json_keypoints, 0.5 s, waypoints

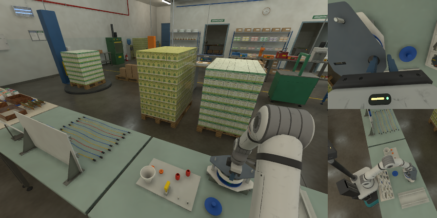R 570 -133 140, 1 0 -100, -95 31 -1, 28. Base. Camera 14 164 838, 87 14 -48, 15 -99 0
{"arm": {"points": [568.3, -132.9, 259.8, 592.5, -140.2, 140.1, 547.0, -125.5, 139.6]}, "base": [0.0, 0.0, 0.000]}

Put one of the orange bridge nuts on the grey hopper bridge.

{"arm": {"points": [567.2, -126.0, 279.9, 592.5, -134.0, 160.5, 547.0, -119.3, 159.4]}, "base": [-0.8, 0.0, -0.001]}
